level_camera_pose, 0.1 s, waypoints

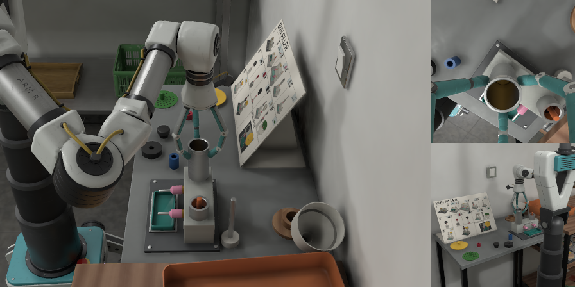R -17 775 899, 0 100 0, 15 0 -99, 46, tips 0 -30 198, 25 15 199, -25 15 199. Camera 897, 2 64 77, 100 -3 0
R496694475500600500515500401046t500500500i500500500m500500500

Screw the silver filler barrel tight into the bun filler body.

R496694475500600500520500402048t500499500i501501500m499501500
